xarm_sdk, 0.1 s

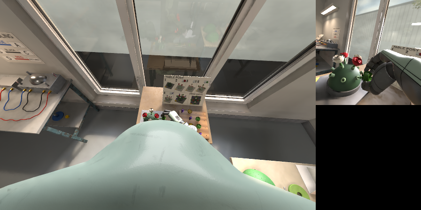R 455 -30 81, 21 63 -75, 80 32 50, 32, tips 19 28 148, 31 79 150, 8 80 150, -14 52 67. Base. Camera 96 4 943, 49 3 -87, 6 -100 0
arm.set_servo_cartesian([455.4, -30.2, 81.3, 146.2, -25.9, 128.2])
arm.set_gripper_position(237)
arm.move_thumb(19.3, 28.2, 148.4)
arm.move_index(31.3, 79.1, 150.1)
arm.move_middle(8.0, 79.8, 149.5)
arm.move_ring(-13.6, 51.7, 66.9)
base.move(0.0, 0.0, 0.0)

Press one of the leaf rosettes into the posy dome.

arm.set_servo_cartesian([455.3, -25.2, 78.1, 146.2, -25.8, 128.2])
arm.set_gripper_position(130)
arm.move_thumb(24.1, 61.7, 137.5)
arm.move_index(28.5, 60.9, 144.1)
arm.move_middle(7.4, 64.9, 143.6)
arm.move_ring(-13.6, 51.8, 66.8)
